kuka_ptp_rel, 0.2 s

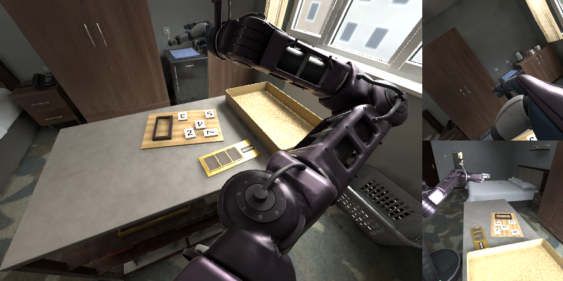R joints 81 119 -50 135 52 -53 140, 369 -436 1286, 96 21 -20, 22 -97 6, 81, tips 13 -11 103, 20 89 104, 5 90 105, -8 34 55, -18 32 51. Torso joints 657. Base. Head -61 46. Camera 88 -74 1380, 33 -61 -72, -88 -48 0

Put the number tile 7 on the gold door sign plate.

PTP_REL {A1 -0.47, A2 0.23, A3 0.11, A4 -0.16, A5 0.49, A6 0.09, A7 -0.91}
SET_thumb({thumb_x 0.1, thumb_y 1.7, thumb_z 0.9})
SET_index({index_x -0.1, index_y -2.1, index_z 1.0})
SET_middle({middle_x -0.1, middle_y -2.0, middle_z 0.0})
